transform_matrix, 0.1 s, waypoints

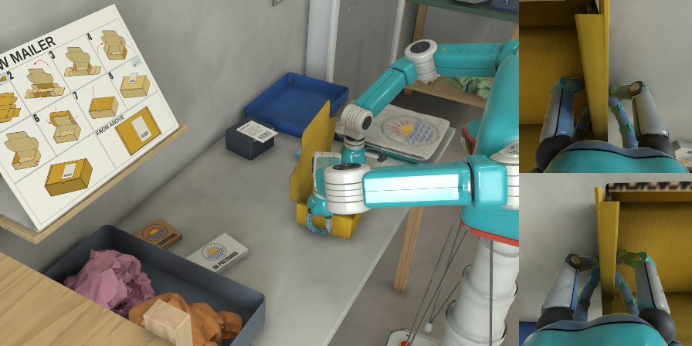R 449 -102 819, -1 1 -100, 72 69 0, 17, tips 0 -13 121, 18 0 120, 0 18 120, -12 0 121. L 455 133 808, 0 0 -100, -69 72 0, 15, tips 0 9 119, 18 0 117, 0 -19 117, -7 0 119. Base. Camera 115 1286 1868, 33 -73 -59, -91 -42 1
right matrix: -0.692 0.722 -0.012 0.449 0.722 0.692 0.005 -0.102 0.012 -0.005 -1.000 0.819; gripper: 0.017; thumb: 0.000 -0.013 0.121; index: 0.018 0.000 0.120; middle: 0.000 0.018 0.120; ring: -0.012 0.000 0.121
left matrix: -0.722 -0.692 -0.003 0.455 -0.692 0.722 0.002 0.133 0.001 0.003 -1.000 0.808; gripper: 0.015; thumb: 0.000 0.009 0.119; index: 0.018 0.000 0.117; middle: 0.000 -0.019 0.117; ring: -0.007 0.000 0.119
base: 0.000 0.000 0.000

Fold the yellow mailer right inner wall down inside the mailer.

right matrix: -0.692 0.722 -0.009 0.451 0.722 0.692 0.012 -0.101 0.014 0.002 -1.000 0.835; gripper: 0.013; thumb: 0.000 -0.011 0.121; index: 0.016 0.000 0.120; middle: 0.000 0.016 0.120; ring: -0.011 0.000 0.121
left matrix: -0.721 -0.693 -0.021 0.453 -0.693 0.721 -0.005 0.130 0.019 0.011 -1.000 0.804; gripper: 0.017; thumb: 0.000 0.009 0.118; index: 0.021 0.000 0.119; middle: 0.000 -0.022 0.120; ring: -0.007 0.000 0.121
